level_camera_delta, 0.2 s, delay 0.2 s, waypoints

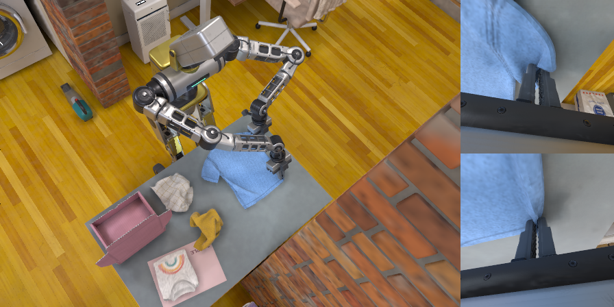R 365 1529 602, 28 89 -35, 79 0 62, 5. L 276 1530 795, 19 95 -24, 79 0 62, 7. Base. Camera 1546, 8 90 42, 100 -8 0

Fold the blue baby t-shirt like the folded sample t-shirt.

R496503496501500500495 L495503496500500500495 B500500500
